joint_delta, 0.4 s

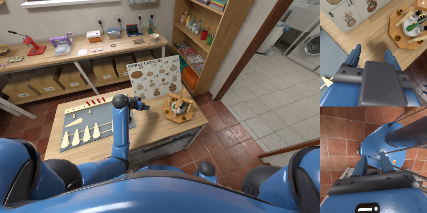R joints 2 -46 132 0 -106 -40, 83 -216 697, -34 1 -94, -58 79 22, 40. L joints -3 8 129 17 -104 -15, 521 128 918, 50 -31 -81, -47 -88 5, 72. Torso joints 582. Base. Camera 103 2 1498, 58 2 -82, 3 -100 0

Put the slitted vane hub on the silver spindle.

L642410505551550353500 B500500500
